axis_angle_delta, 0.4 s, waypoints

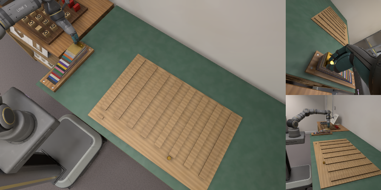R 529 75 948, 0 0 -100, -27 -96 0, 12, tips 13 26 105, 18 50 105, 3 50 106. Base. Camera 246 -505 1702, 30 17 -94, 58 -81 4

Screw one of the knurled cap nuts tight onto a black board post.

position: -0.2 0.2 0.0; rotation: 0.00 -0.01 1.00 54.7; gripper: 2.4; thumb: 0.0 -0.4 0.0; index: 0.0 0.7 0.0; middle: 0.0 0.7 -0.1
base: 0.0 0.0 0.0
